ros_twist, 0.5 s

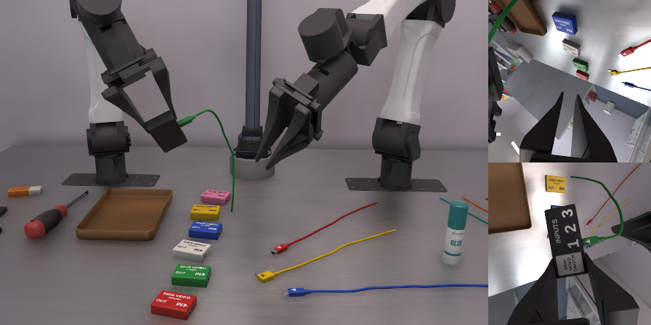R 309 -131 200, 14 47 -87, -26 87 42, 43. L 312 34 139, 52 -63 -57, 49 77 -41, 19. Camera 1056 42 396, -94 -5 -33, -6 100 0

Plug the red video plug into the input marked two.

right_twist: {linear: {x: -0.026, y: -0.079, z: -0.104}, angular: {x: -0.42, y: 0.59, z: -0.66}}
right_gripper: {position: 0.033}
left_twist: {linear: {x: 0.062, y: 0.047, z: -0.151}, angular: {x: 0.72, y: -0.30, z: -0.38}}
left_gripper: {position: 0.019}
